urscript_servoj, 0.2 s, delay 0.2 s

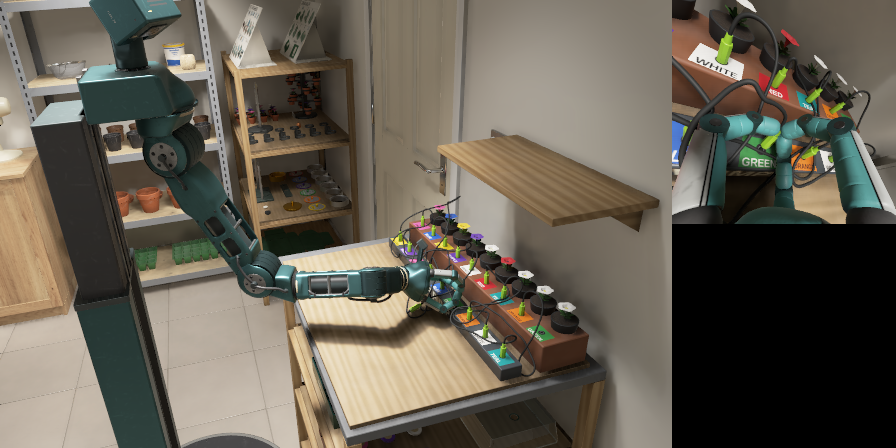R joints 25 21 74 64 -53 26, 689 -183 82, 91 -30 -28, -28 -95 12, 3, tips 0 -14 137, 4 3 136, -8 5 135. Torso joints 688. Base. Camera 116 -1185 808, 23 87 -43, 96 -28 -5
servoj([0.4437, 0.3694, 1.2891, 1.1217, -0.9242, 0.4492])
rq_move(250)
set_thumb([0.000, -0.014, 0.137])
set_index([0.004, 0.003, 0.136])
set_middle([-0.008, 0.005, 0.135])
set_torso([0.688])
set_base([0.000, 0.000, 0.0000])

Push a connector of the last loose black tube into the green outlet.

servoj([0.4425, 0.4511, 1.3248, 0.9213, -1.1088, 0.8409])
rq_move(255)
set_thumb([0.000, -0.007, 0.132])
set_index([-0.004, -0.002, 0.130])
set_middle([-0.002, 0.002, 0.130])
set_base([0.000, 0.000, 0.0003])
